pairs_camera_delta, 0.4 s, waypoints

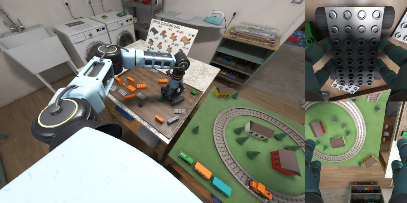R 444 -90 202, 0 61 80, -76 -51 39, 112, tips 19 -66 131, 19 66 131, -19 66 131, -19 -66 131. L 129 -48 643, 0 61 80, 88 -38 29, 57, tips 19 35 130, 19 -38 131, -19 -37 131, -19 36 131. Base. Head 40 53. Camera 1408, 0 -60 -80

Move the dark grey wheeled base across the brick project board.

R: position x=+0 y=+0 z=-1 rotation rx=+0.1 ry=+0.0 rz=+0.0 index index_x=+0 index_y=+0 index_z=+0 middle middle_x=+0 middle_y=+0 middle_z=+0 | L: position x=+20 y=+2 z=-14 rotation rx=+0.0 ry=-8.2 rz=-10.7 grip=-15 thumb thumb_x=+0 thumb_y=-28 thumb_z=-8 index index_x=+0 index_y=+45 index_z=-17 middle middle_x=+0 middle_y=+44 middle_z=-17 ring ring_x=+0 ring_y=-42 ring_z=-16 | base forward=+0 left=+0 turn_left=+0.0
